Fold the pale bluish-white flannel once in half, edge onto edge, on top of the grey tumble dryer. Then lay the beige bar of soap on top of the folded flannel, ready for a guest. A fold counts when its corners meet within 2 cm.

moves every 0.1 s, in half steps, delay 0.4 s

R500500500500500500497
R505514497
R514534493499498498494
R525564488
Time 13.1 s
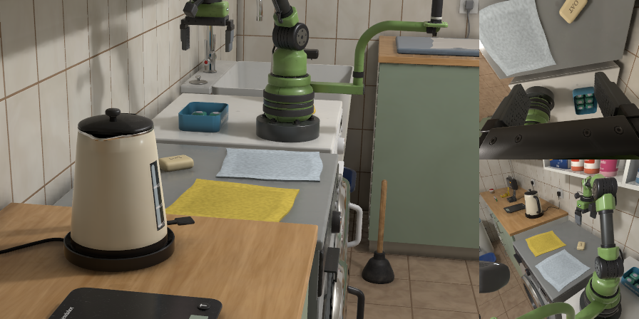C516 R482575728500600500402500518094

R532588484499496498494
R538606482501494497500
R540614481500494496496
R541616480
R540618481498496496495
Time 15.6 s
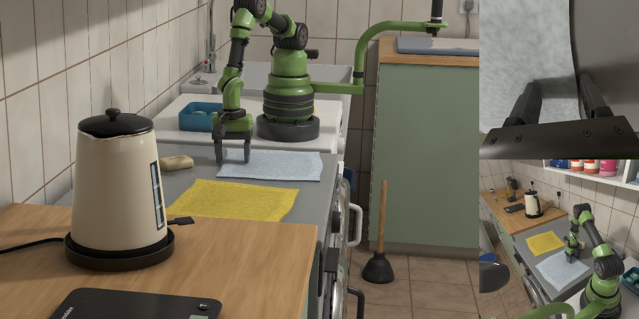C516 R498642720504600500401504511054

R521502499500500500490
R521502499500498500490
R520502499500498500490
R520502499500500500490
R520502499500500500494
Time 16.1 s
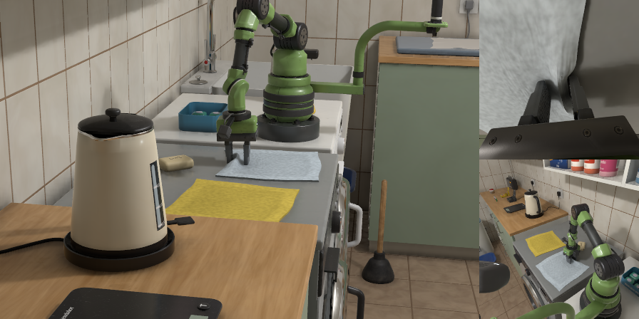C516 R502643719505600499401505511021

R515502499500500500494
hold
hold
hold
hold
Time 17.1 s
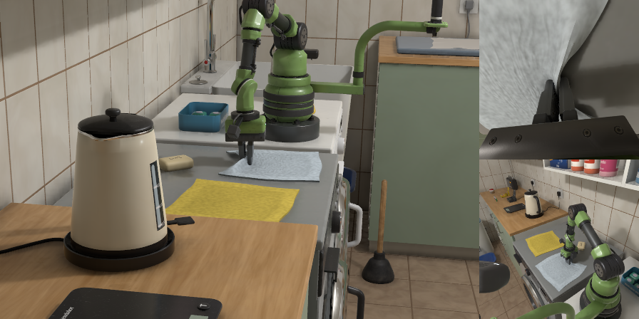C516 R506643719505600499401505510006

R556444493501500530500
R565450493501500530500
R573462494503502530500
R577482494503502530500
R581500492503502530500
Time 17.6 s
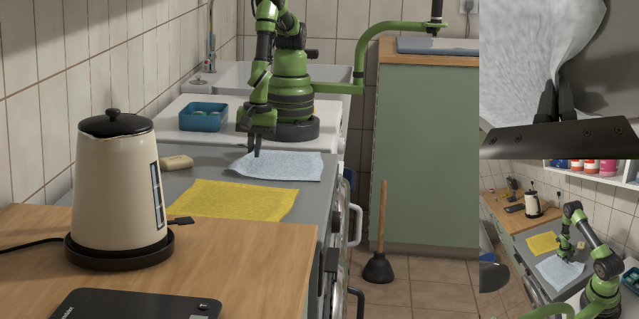C516 R512636718492600501401492510005

R578520491501500530500
R574532493501500530500
R565538493503500530500
R555536494503500530500
R542532495503500525500
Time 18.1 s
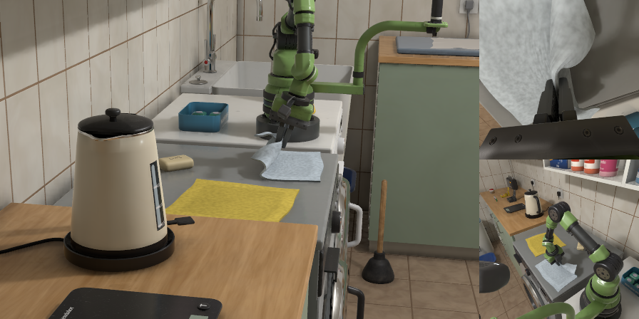C516 R528631717470595503405470510005

R530524499501500520512
R518514500501500511500
R506502499501500506528
R502494499500500500500
R504492498500500496500
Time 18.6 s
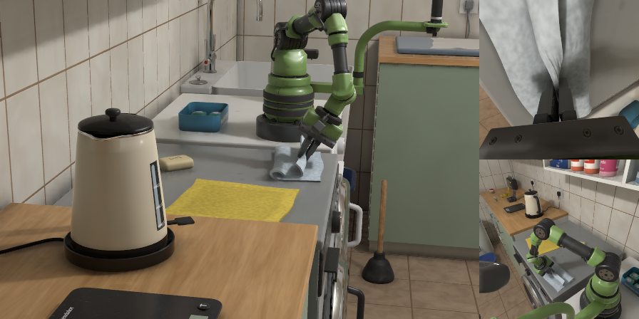C516 R540638715450587505414450509005

R508496498498500487500
R513500498499500479500
R517504498498500472500
R521504497497500470500
R517504498497500479500
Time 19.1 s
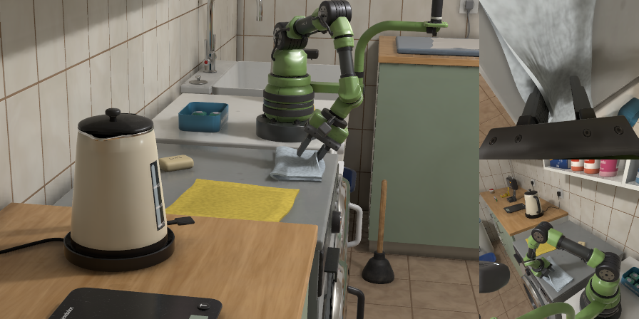C516 R542638715449586505415448509033

hold
hold
R500500500
hold
hold
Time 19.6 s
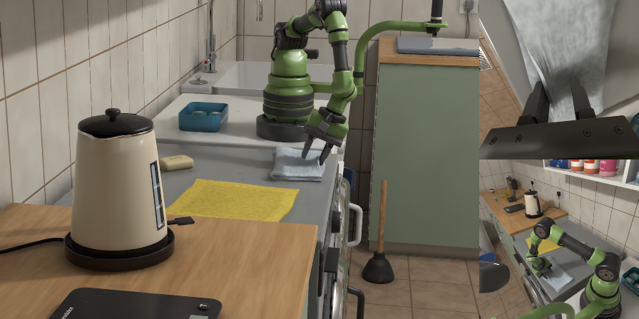C516 R546639715464593503407464510033

R514502498499500489500
R530504497499500479500
R545502496499500470500
R553496495498500468500
R555484494496500469500
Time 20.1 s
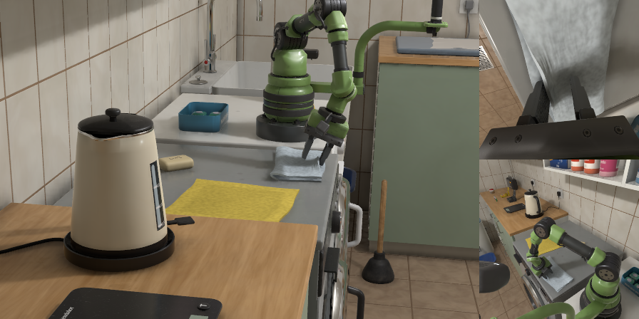C516 R546639715465594503407465510033

R548468494497500470509
R522442496497506475500
R487422495497512479510
R442422495498524486500
R408434493497532490506
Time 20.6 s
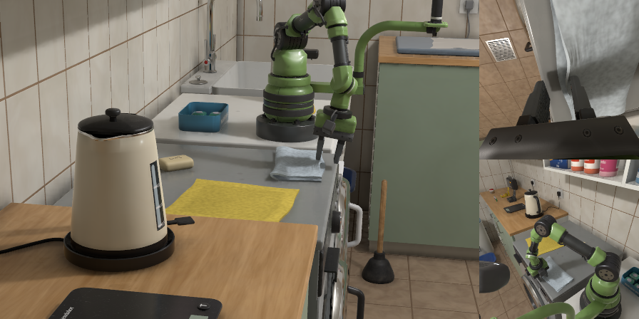C516 R556638714486599502402485510033

R385454496499538494500
R373468495501540497505
R369480495502542499500
R366488494500542500504
R364494494500542500500
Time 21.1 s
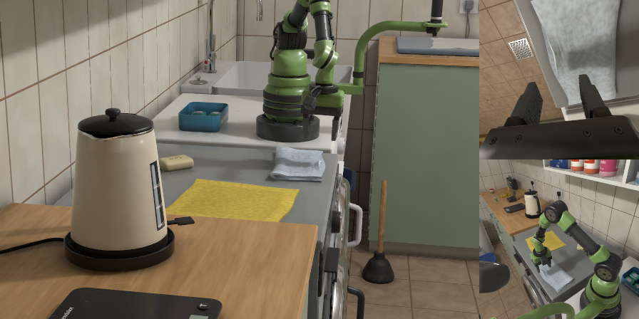C516 R548623712499600500403499525055

R364498494501542502504
R364502494501542502500
R364504494501540502504
R363508497501540502500
R363510497501538502504
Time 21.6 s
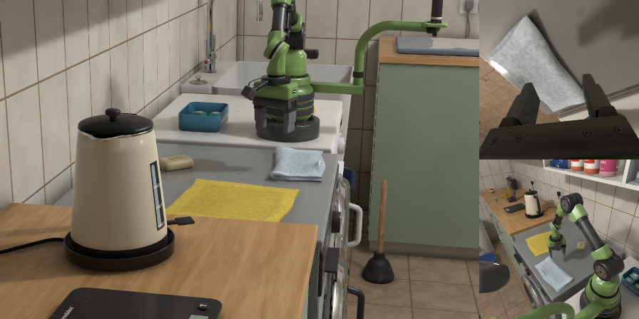C516 R520619711501600500415501553068

R365516496501538502500
R367522495501534502500
R373530495501530502500
R385536496501524502500
R410538497501518502500
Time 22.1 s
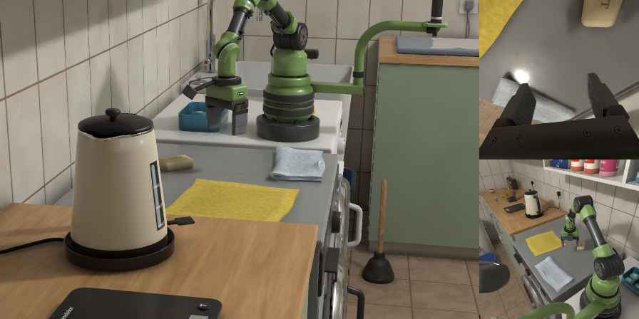C516 R491620710501600500434501575076

R435536498
R462526500
R480514501499502503500
hold
hold
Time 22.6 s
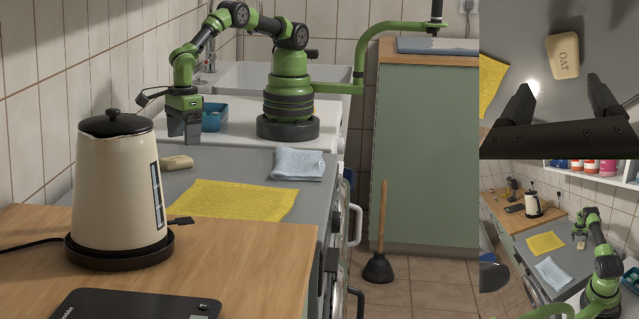C516 R467627709501600500449501586076

hold
R500516500
R501534497
R501550497
R501556497
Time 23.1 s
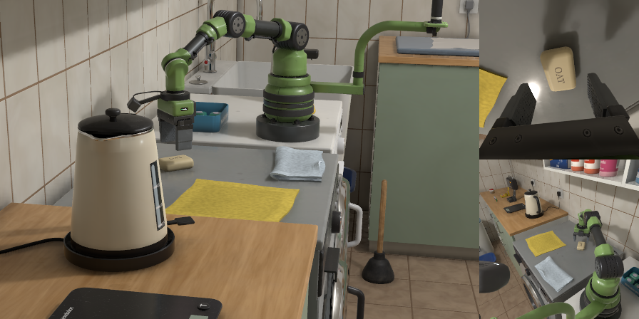C516 R464629709500600500451500587076

R500552500
R500540500
R500524500
hold
hold
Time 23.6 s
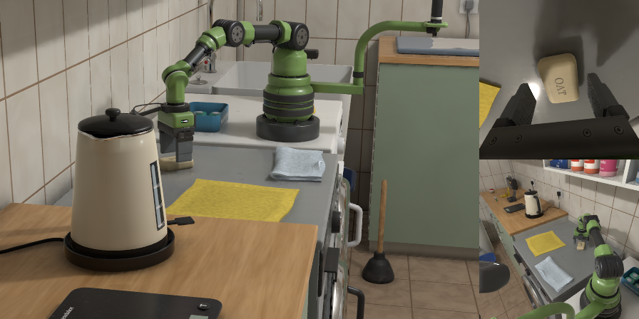C516 R464637709500600500451500587076

R500500500500500500495
hold
R500500500500500500495
hold
R500500500500500500495
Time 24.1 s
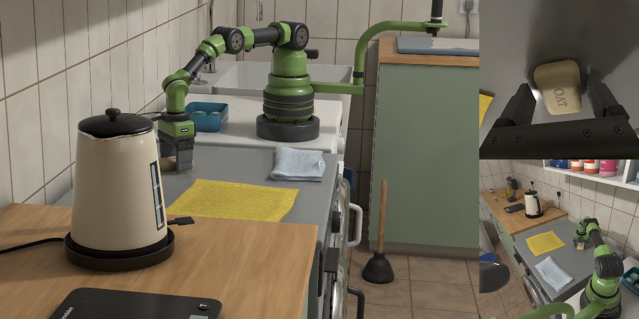C516 R464641709500600500451500587076

hold
R500500500500500500495
hold
R500500500500500500495
hold
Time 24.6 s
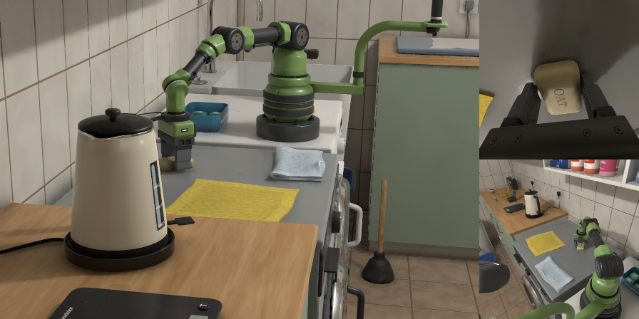C516 R464641709500600500451500587061

R500500500500500500495
hold
hold
hold
R507476501500498500500
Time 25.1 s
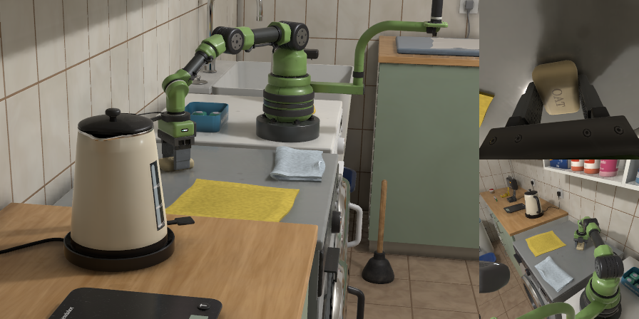C516 R464641709500600500451500587052

R521454501500494500500
R548434503500482500500
R577430507502470499500
R598440510502462499500
R610454511502458499500
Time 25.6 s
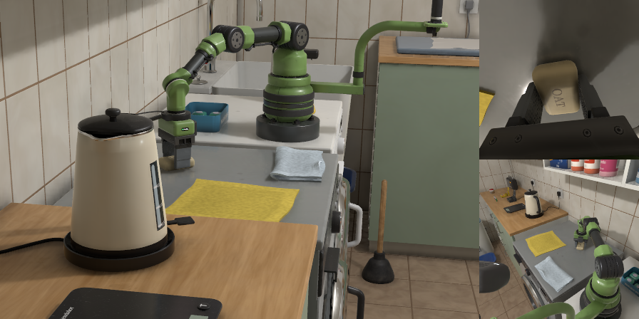C516 R464640709500600500450500587052

R613470510500456500500
R613480510500454500500
R613488510500454500500
R614494511501454497500
R614496511501454497500
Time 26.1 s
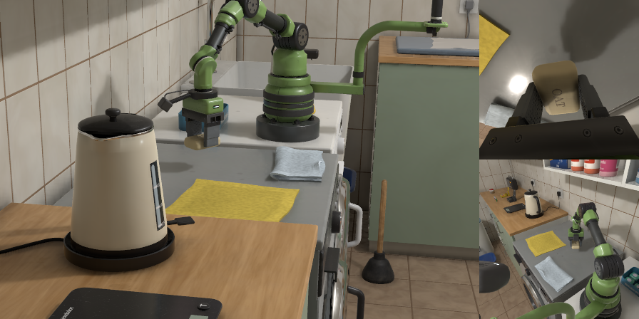C516 R482627710500600500431500573052

R613498510501452497500
R615500509500452500500
R616504511500454500500
R621514511500456500500
R618526510501460497500
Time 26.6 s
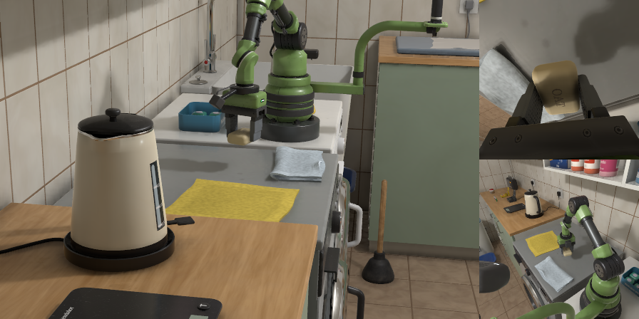C516 R506625712500600500411500545052

R595548508501472497500
R565566506
R536568505
R516554501
R506532499500500500500
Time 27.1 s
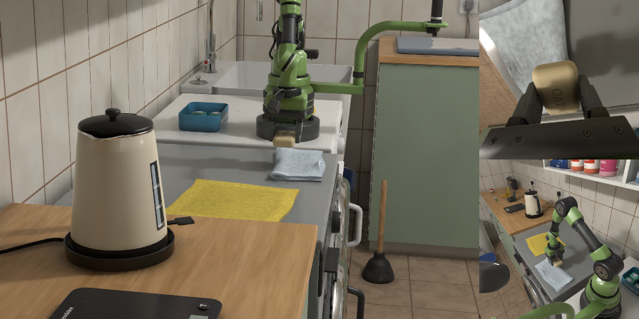C516 R531628714499600500401499514052

R502514499
hold
hold
R500500500500500500514
hold
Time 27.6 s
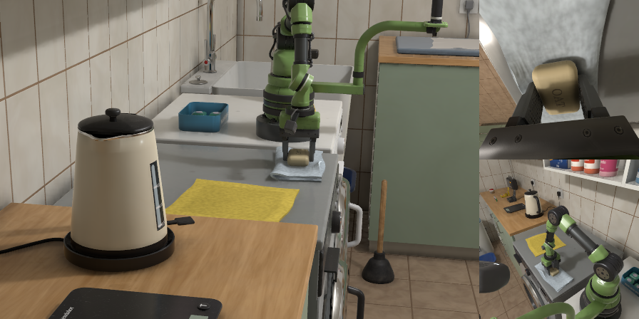C516 R538639715500600500401500511052

hold
hold
R500496500
R498476501
R494452501
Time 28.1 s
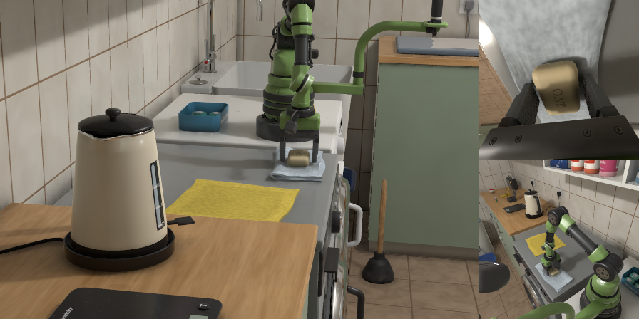C516 R538639715500600500401500511066

R481422502
R469402504
R452400506
R438408505
R436428506
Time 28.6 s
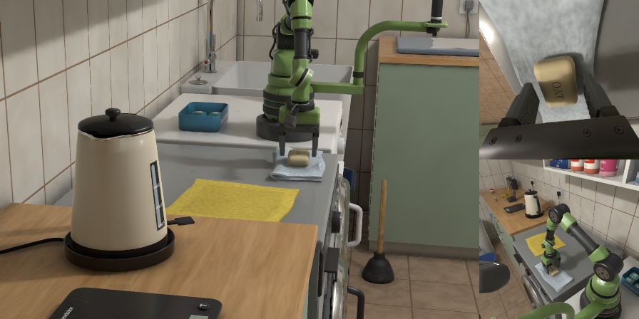C516 R537634715500600500401500510066

R444448507
R462470505
hold
hold
hold
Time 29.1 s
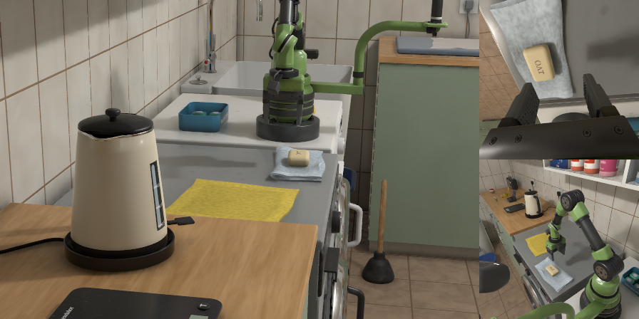C516 R526615716500600500401500510066

hold
hold
hold
hold
hold
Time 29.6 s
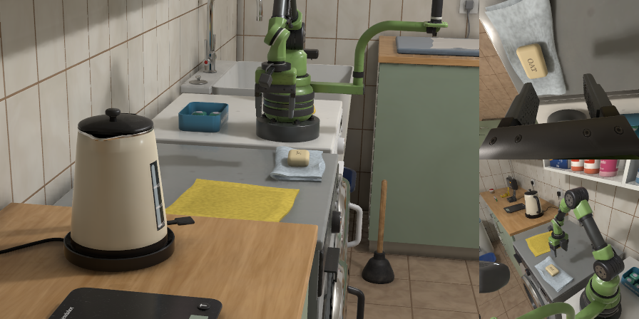C516 R523612716500600500401500511066

hold
hold
hold
hold
hold
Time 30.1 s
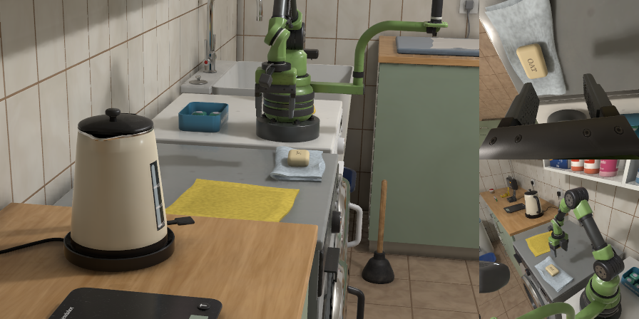C516 R523612716500600500401500511066

done
